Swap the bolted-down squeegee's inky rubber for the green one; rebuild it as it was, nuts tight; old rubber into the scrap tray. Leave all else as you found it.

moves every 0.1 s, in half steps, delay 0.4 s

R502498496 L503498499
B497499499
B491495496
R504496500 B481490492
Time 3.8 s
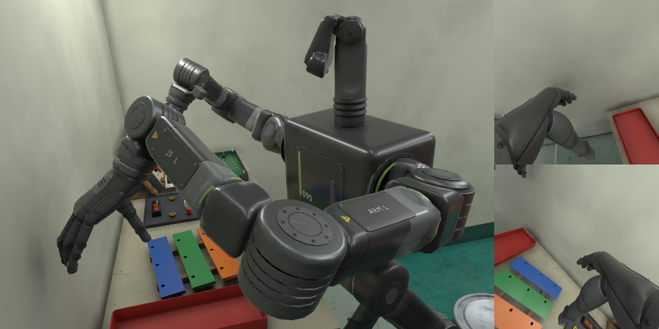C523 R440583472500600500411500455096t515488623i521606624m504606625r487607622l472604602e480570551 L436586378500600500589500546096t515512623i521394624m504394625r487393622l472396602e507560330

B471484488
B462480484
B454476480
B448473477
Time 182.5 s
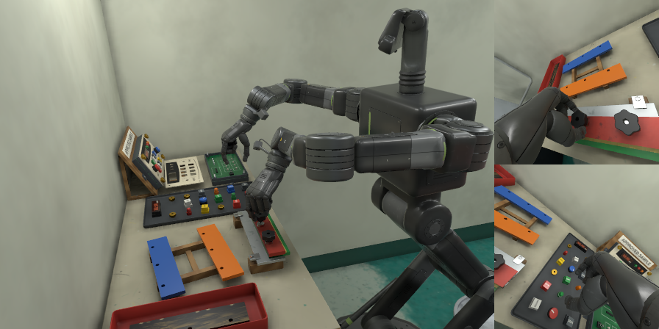C523 R482616544501600500402500479030t515516624i515578625m506544575r490540566l479539559e543575619 L500635481501600500574500567016t515474624i515431625m506455563r490457556l478458551e537570423

L504498497500570500500e520486443
L503498499500582500500
L503498499500584500500e528486434
L504496497502584501500
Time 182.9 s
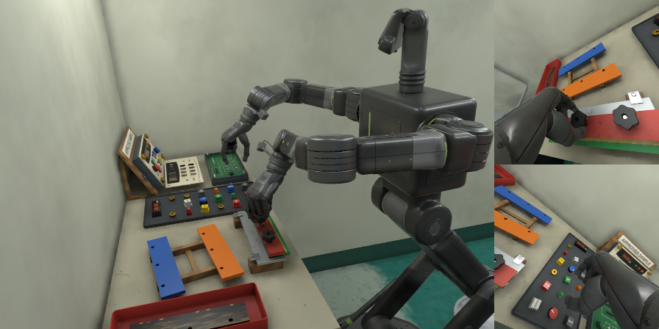C523 R482616544501600500402500479030t515516624i515578625m506544575r490540566l479539559e543575619 L500636481500600500582500557016t514474624i515431625m506455563r490457556l478458551e537570421

L504496497502578501500
L503496499502552501500
L503496499502524501500
hold
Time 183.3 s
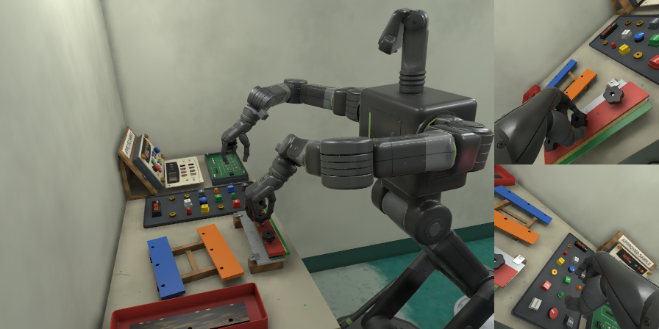C523 R482616544501600500402501479030t515516624i515578625m506544575r490540566l479539559e543575619 L500636481500600499600500508016t515474624i515431625m506455563r490457556l478458551e542568410

hold
hold
L503498499500500500500t500492498i502508498
L503498499500502500500t501500500i501500500
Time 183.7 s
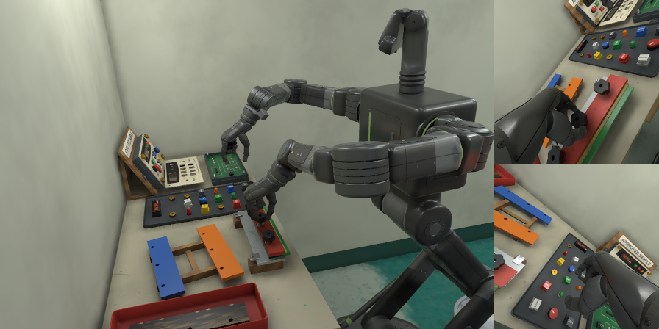C523 R482616544501600500402501479030t515516624i515578625m506544575r490540566l479539559e543575619 L500636481500600500597500477016t515474624i515431625m506455563r490457556l478458551e546568401

Lt500501500i500499500
L506498501500502500500t500502500i499499500
L529498510500500500500t500502500i500498500e498492504
L553498515500498500500t500503500i500498500e496494507
L565500508t500507500i501496500m500501504r500501504l500502503e500496500
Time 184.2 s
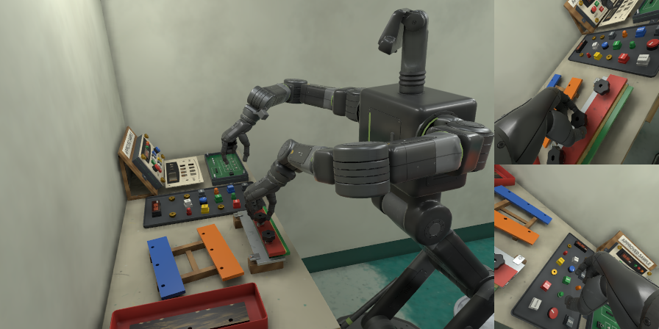C523 R482616544501600500402500479030t515516624i515578625m506544575r490540566l479539559e543575619 L500636481500600500597500477017t515475624i515430625m506455563r490457556l478458551e546568401

L563500494i501501499m500501507l500501503e506500492
L547500468i501505499m500502507r500502507l501502506e518500473
L524498452i499506499m500500506l501501503e525498463
L494502445i498504500m500500504r500499503l500500503e526500461
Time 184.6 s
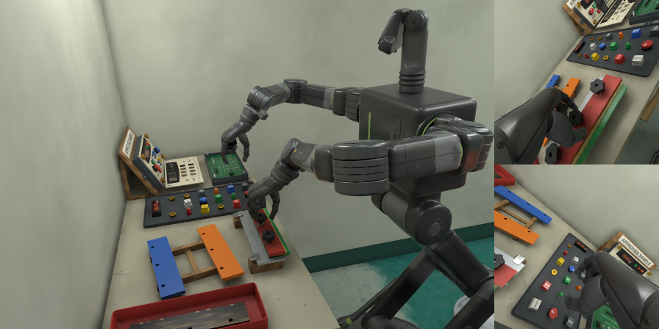C523 R482616544501600500402501479030t515516624i515578625m506544575r490540566l479539559e543575619 L504636483500600500597500477024t515478624i514420626m506455563r490457556l478458551e546567402

L468502453m500499503r500500502l500500502e519496476
L451502473r500500502
L445502497i498493501
L458502526i499490501m500500501r500501501l500500501
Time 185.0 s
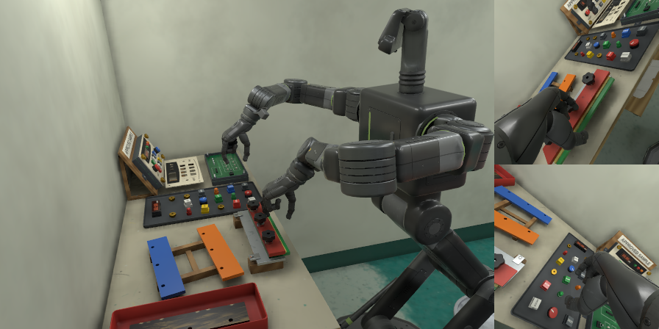C523 R482616544500600500402500479030t515516624i515578625m506544575r490540566l479539559e542575619 L513636479500600500597500476027t515483624i517425625m506457572r490459563l479460556e550567395

L478500545i499489501r500501501
L506498550i501492500
L532498543
L551498523i502502500l501501501
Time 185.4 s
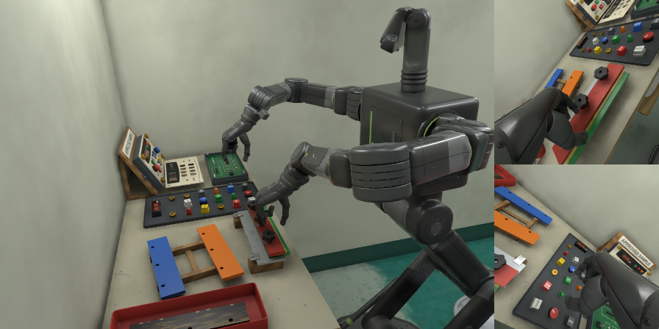C523 R482616543500600500402500479030t515516624i515578625m506544575r490540566l479539559e543575619 L506636474500600500597500477025t515484624i515430625m506456574r490459565l478460558e551566394

L556498499i502506500e504496497
L544500470i501510500e517490475
L524500452i500512500e525494463
L495500444i499510500
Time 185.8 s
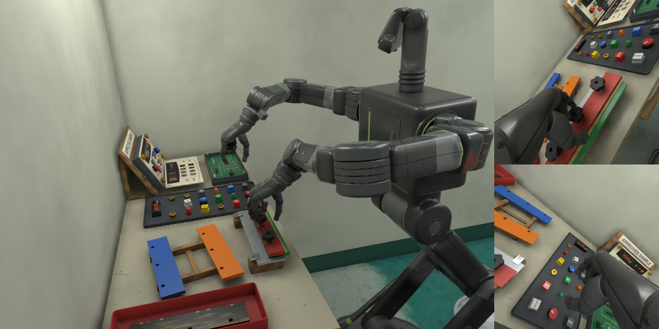C523 R481616544501600500402501479030t515516624i515578625m506544575r490540566l479539559e543575619 L504636482500600500597500477033t515484624i513414625m506457574r490460566l478460559e546567401

L469500451
L451500473i498498500
L445502497i497494501
L456502525i497490501
